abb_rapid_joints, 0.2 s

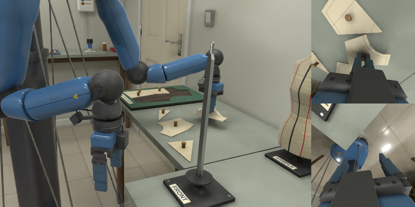R joints 8 -27 137 0 -110 -8, 260 -240 73, 0 0 -100, 0 -100 0, 94. L joints 17 14 94 0 -108 34, 501 345 61, 0 0 -100, 78 -63 0, 14. Torso joints 658. Base. Camera 470 -786 456, -17 93 -32, 98 19 3
T_ROB_R: MoveAbsJ [7.8,-26.6,136.8,0.0,-110.2,-7.8], vmax, fine, tool0;
T_ROB_R: g_MoveTo 94.0;
T_ROB_L: MoveAbsJ [17.2,14.4,93.9,0.2,-108.1,34.0], vmax, fine, tool0;
T_ROB_L: g_MoveTo 13.7;
Set_torso [658.1];
Set_base [0.0,0.0,0.0];

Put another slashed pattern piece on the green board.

T_ROB_L: MoveAbsJ [22.7,12.4,98.8,-0.3,-111.2,23.8], vmax, fine, tool0;
T_ROB_L: g_MoveTo 0.0;
Set_base [0.0,-0.1,0.0];
